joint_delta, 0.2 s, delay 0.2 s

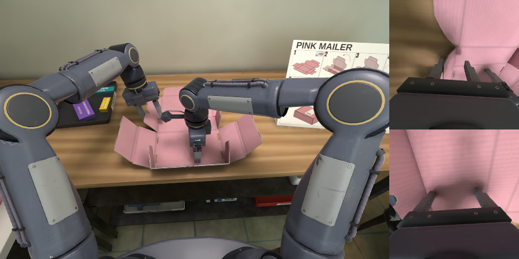R joints -13 36 25 95 -33 68 -40, 433 -29 15, 0 0 -100, 100 3 0, 100. L joints -1 43 16 63 -16 84 19, 554 125 52, -12 -22 -97, 2 -97 22, 50. Torso joints 329. Base. Camera 48 -4 541, 66 -4 -75, -5 -100 0

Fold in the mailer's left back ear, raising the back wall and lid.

R501508494508492484507499 L413598453355433652538499 T499 B500500500
